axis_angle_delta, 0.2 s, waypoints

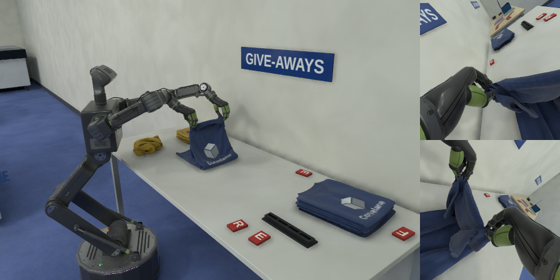R 526 -47 240, 20 -8 -98, 89 -40 22, 0, tips 17 48 121, 21 62 126, 3 56 125, -13 52 122, -27 54 109. L 717 48 241, 14 -17 -97, -66 72 -22, 0, tips 17 -46 121, 22 -62 126, 5 -61 125, -12 -54 122, -27 -56 109. Base. Camera 414 -1951 828, 10 94 -34, 99 -12 -3

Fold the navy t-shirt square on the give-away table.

right position: -0.4 1.2 -1.5; rotation: -0.60 -0.80 0.00 1.1; thumb: 0.5 3.3 -2.2; index: -0.2 -3.0 -1.4; middle: 0.2 -1.1 -0.6; ring: 0.0 0.0 0.0; little: 0.0 0.0 0.0
left position: -0.5 1.2 -1.5; rotation: -0.60 -0.80 -0.01 1.1; gripper: 0.0; thumb: 0.5 -3.4 -2.2; index: -0.2 2.7 -1.2; middle: 0.0 1.3 -0.6; ring: 0.0 -0.1 0.0; little: 0.0 0.0 0.0
base: 0.0 0.0 0.0
